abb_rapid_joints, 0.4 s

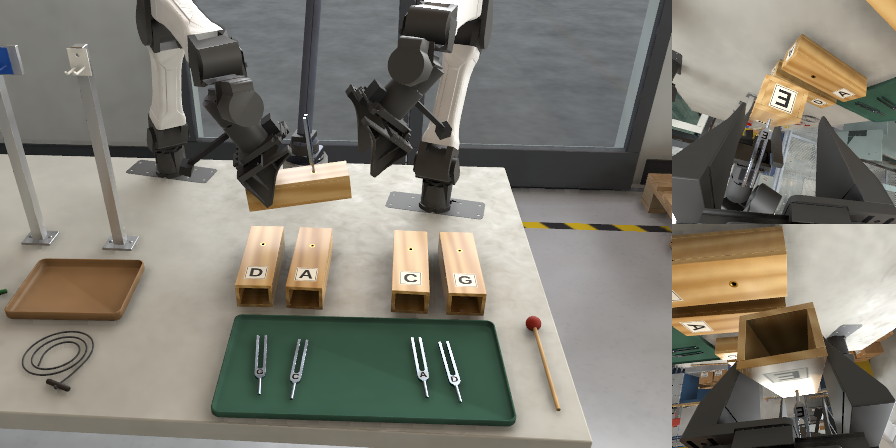R joints 46 19 84 62 61 -61, 303 25 922, -19 51 -84, -93 -36 -1, 60. L joints 9 -31 118 69 56 -42, 236 198 978, 24 -61 -75, 87 48 -12, 75. Camera 1257 414 1495, -82 -22 -53, -26 97 0
T_ROB_R: MoveAbsJ [46.1,18.8,83.8,61.7,60.5,-61.1], vmax, fine, tool0;
T_ROB_R: g_MoveTo 59.6;
T_ROB_L: MoveAbsJ [9.3,-30.9,118.3,68.6,55.5,-41.7], vmax, fine, tool0;
T_ROB_L: g_MoveTo 74.9;

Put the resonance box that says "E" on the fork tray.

T_ROB_R: MoveAbsJ [46.4,19.2,83.0,62.2,60.5,-61.4], vmax, fine, tool0;
T_ROB_R: g_MoveTo 49.6;
T_ROB_L: MoveAbsJ [9.5,-32.9,119.4,67.7,55.0,-49.7], vmax, fine, tool0;
